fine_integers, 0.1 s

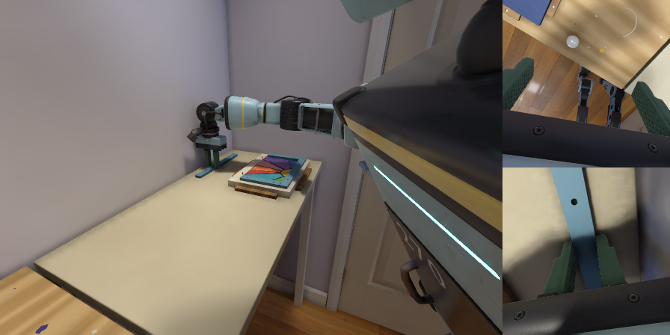R 535 -612 15, 1 0 -100, 94 -34 1, 23. L 523 207 272, 0 0 -100, 0 -100 0, 110. Base. Camera 306 192 336, 9 -92 -37, -100 -9 -1
53533,-61246,1479,25665,17999,27,2319,52293,20734,27196,31405,23,15,11000,0,0,0

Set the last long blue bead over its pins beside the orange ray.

53546,-61242,1482,25663,18004,25,1684,52290,20738,27196,31404,22,15,11000,-14,20,-2
